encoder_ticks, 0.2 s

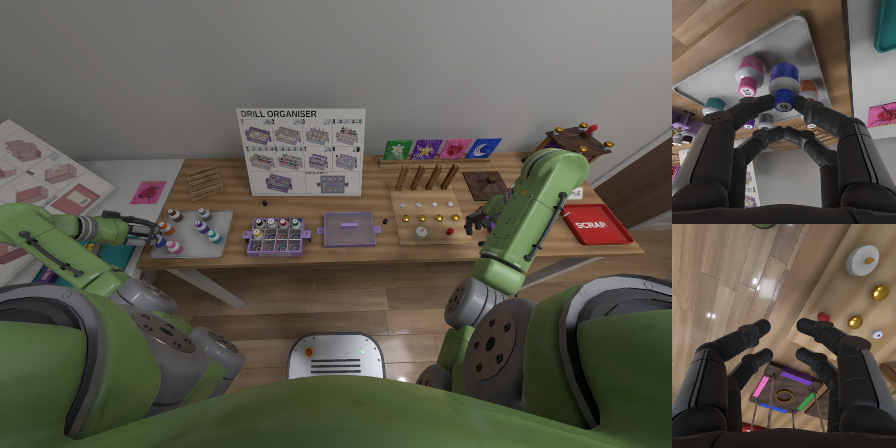R joints 35 -22 95 44 111 158 48, 408 -422 119, 0 0 -100, 88 48 0, 26, tips 18 -21 146, 18 21 147, -18 21 147, -18 -21 147. L joints 58 5 71 29 74 -125 -126, 451 558 88, 44 -23 -87, 47 88 0, 15, tips 18 15 146, 18 -16 146, -18 -5 142, -18 6 142. Torso joints 653. Base. Camera 101 0 685, 53 -1 -85, -2 -100 0
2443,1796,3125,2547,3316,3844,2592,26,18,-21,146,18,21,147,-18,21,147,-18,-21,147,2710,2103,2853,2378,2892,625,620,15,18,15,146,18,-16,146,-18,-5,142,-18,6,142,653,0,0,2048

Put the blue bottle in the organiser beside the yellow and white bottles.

2442,1798,3123,2546,3316,3844,2593,26,18,-21,147,18,22,147,-18,22,147,-18,-21,147,2654,2103,2882,2384,2861,656,710,0,18,-1,138,18,7,135,-18,6,137,-18,-6,136,653,0,0,2048
